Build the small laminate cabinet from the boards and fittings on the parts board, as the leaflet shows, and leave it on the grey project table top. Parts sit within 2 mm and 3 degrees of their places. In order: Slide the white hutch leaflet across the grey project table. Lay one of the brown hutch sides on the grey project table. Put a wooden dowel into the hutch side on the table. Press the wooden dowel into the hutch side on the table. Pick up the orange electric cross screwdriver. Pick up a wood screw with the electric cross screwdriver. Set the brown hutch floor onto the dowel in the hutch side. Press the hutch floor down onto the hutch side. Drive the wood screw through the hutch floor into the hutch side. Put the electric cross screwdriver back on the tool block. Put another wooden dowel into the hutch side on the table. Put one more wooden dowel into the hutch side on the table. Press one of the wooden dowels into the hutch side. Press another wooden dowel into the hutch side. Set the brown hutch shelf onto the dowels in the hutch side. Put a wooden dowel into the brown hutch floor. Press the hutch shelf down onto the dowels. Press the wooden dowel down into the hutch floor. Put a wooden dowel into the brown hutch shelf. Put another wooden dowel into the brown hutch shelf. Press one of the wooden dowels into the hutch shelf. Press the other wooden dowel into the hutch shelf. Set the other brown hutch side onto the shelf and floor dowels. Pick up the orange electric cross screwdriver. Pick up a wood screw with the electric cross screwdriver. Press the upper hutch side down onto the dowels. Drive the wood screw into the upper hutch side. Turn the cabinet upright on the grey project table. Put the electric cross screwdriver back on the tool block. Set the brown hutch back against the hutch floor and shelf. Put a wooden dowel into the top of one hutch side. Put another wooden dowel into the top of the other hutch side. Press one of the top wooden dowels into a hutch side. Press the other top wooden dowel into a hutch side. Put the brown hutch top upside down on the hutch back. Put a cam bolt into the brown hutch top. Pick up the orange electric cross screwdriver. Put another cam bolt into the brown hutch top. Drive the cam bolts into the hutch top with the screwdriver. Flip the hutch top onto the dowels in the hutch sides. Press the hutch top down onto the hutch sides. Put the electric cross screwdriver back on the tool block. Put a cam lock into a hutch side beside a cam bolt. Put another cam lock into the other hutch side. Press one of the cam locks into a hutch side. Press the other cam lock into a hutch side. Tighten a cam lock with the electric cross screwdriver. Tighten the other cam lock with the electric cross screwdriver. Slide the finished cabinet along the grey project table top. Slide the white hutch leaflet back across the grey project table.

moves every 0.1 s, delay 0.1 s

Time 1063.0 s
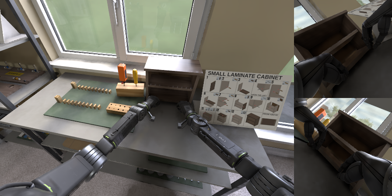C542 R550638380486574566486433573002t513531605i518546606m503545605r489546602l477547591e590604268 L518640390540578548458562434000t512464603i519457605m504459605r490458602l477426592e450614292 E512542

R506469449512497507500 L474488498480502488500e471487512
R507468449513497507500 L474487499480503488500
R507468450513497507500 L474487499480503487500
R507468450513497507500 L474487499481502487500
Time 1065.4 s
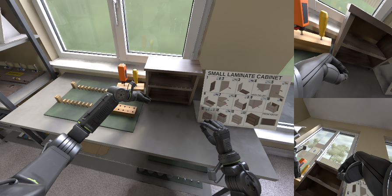C542 R557602323463528589504405532002t513531605i518546606m503545605r489546602l477547591e570627205 L505619379586549489508465407000t512464603i519457605m504459605r490458602l477426592e429604298 E512542

L503498498
L501499498499500500500
hold
hold
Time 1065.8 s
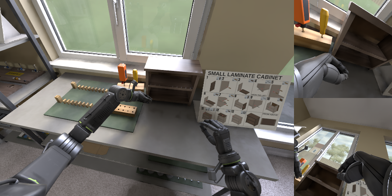C542 R557602323463528589504405532002t513531605i518546606m503545605r489546602l477547591e570627205 L506619378587548489510461408000t512464603i519457605m504459605r490458602l477426592e430604299 E512542

L500499499
hold
hold
hold
R500500499
hold
hold
R500500500
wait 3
